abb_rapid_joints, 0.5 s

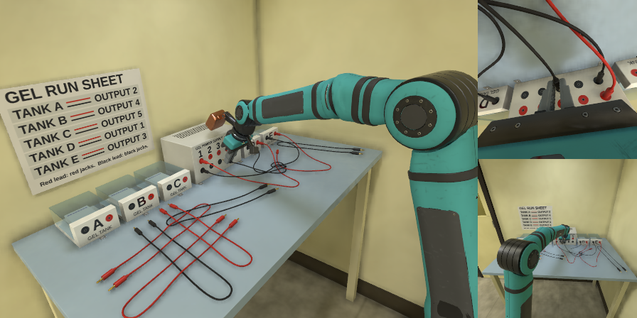R joints 28 12 94 12 45 -23, 800 -359 67, 51 -11 -85, 20 98 0, 11. Camera 259 506 505, 46 -80 -40, -88 -47 -7
MoveAbsJ [28.2,11.9,93.5,12.2,44.8,-22.8], vmax, fine, tool0;
g_MoveTo 10.6;

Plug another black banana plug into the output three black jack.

MoveAbsJ [27.7,14.4,91.5,11.9,44.2,-22.3], vmax, fine, tool0;
g_MoveTo 0.0;
